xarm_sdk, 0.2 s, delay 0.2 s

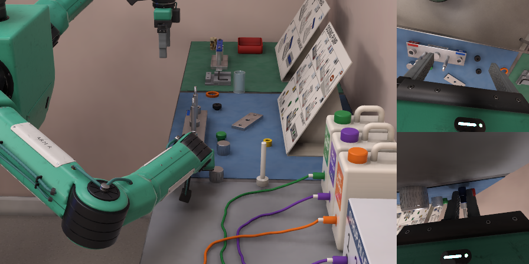R 506 18 22, -7 82 -57, -100 -9 0, 14. L 419 358 232, 0 0 -100, 0 100 0, 107. Base. Camera 589 -1461 760, -4 92 -40, 100 4 0
right.set_servo_cartesian([506.2, 18.3, 21.8, 180.0, 55.5, -85.0])
right.set_gripper_position(106)
left.set_servo_cartesian([419.3, 358.0, 232.2, -179.8, -0.2, -179.9])
left.set_gripper_position(827)
base.move(0.0, 0.0, 0.0)

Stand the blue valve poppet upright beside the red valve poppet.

right.set_servo_cartesian([508.0, -16.5, 52.8, 180.0, 55.5, -84.9])
right.set_gripper_position(264)
left.set_servo_cartesian([429.2, 309.8, 204.6, -179.8, -0.3, -175.2])
left.set_gripper_position(666)
